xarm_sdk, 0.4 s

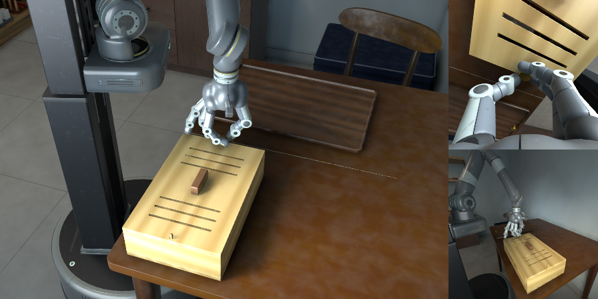R 337 -190 117, -2 0 -100, -100 -8 2, 15, tips 0 -17 173, 30 -2 168, 0 22 178, -30 95 175. Base. Camera 357 -1232 936, -1 77 -64, 100 2 1
arm.set_servo_cartesian([336.5, -190.3, 116.7, 178.9, 0.1, -85.7])
arm.set_gripper_position(85)
arm.move_thumb(0.0, -16.6, 173.0)
arm.move_index(30.3, -1.6, 168.3)
arm.move_middle(0.0, 22.0, 177.8)
arm.move_ring(-30.3, 95.4, 175.5)
base.move(0.0, 0.0, 0.0)

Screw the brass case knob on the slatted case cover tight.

arm.set_servo_cartesian([334.1, -191.9, 117.3, 178.9, 0.1, -86.3])
arm.set_gripper_position(84)
arm.move_thumb(0.0, -17.9, 173.3)
arm.move_index(30.3, -0.2, 168.8)
arm.move_middle(0.0, 23.1, 177.9)
arm.move_ring(-30.3, 95.6, 176.0)
base.move(-0.2, 0.0, 0.0)
